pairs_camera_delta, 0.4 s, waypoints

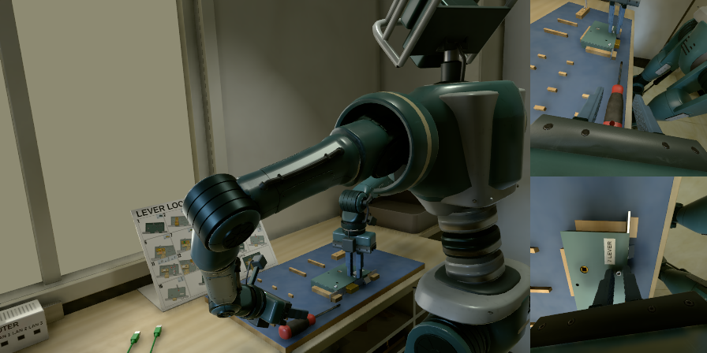R 255 272 1107, 6 98 19, 81 6 -58, 16. L 65 306 895, 70 33 63, 64 10 -76, 50. Base. Camera 550, -7 -98 -19

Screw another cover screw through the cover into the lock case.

R: position x=+0 y=-1 z=+0 rotation rx=-3.6 ry=-54.3 rz=-10.5 | L: position x=+0 y=+0 z=+0 rotation rx=-0.3 ry=+0.0 rz=+0.2 | base forward=-1 left=+0 turn_left=+0.0
